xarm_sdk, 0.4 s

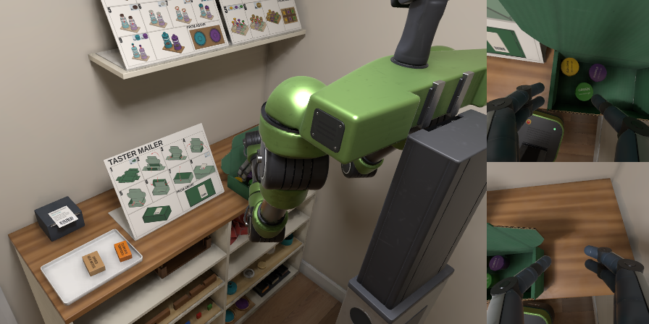R 692 -382 1013, 57 10 -82, 18 -98 0, 49, tips 0 -34 146, 12 33 147, -12 33 146. L 604 -104 972, 34 6 -94, 21 -98 1, 71, tips 0 45 146, 12 -43 147, -12 -43 147. Base. Camera -342 670 1845, 65 -51 -56, -58 -81 6
right.set_servo_cartesian([691.7, -381.7, 1013.0, 179.9, -35.1, 10.2])
right.set_gripper_position(334)
right.move_thumb(0.0, -33.8, 145.6)
right.move_index(11.5, 32.8, 146.9)
right.move_middle(-11.5, 32.9, 146.4)
left.set_servo_cartesian([604.3, -103.6, 972.2, 179.5, -20.3, 12.3])
left.set_gripper_position(477)
left.move_thumb(0.0, 44.7, 145.9)
left.move_index(11.5, -43.2, 147.1)
left.move_middle(-11.5, -43.2, 147.4)
base.move(0.0, 0.0, 0.0)

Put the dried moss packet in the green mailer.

right.set_servo_cartesian([692.1, -381.6, 1012.9, 179.8, -35.0, 10.2])
right.set_gripper_position(336)
right.move_index(11.5, 33.1, 146.9)
right.move_middle(-11.5, 32.6, 146.4)
left.set_servo_cartesian([603.8, 11.8, 985.2, 179.7, -20.2, 21.4])
left.set_gripper_position(591)
left.move_thumb(0.0, 53.1, 145.6)
left.move_index(11.5, -51.9, 146.2)
left.move_middle(-11.5, -52.0, 146.4)
base.move(0.0, 0.1, 0.0)
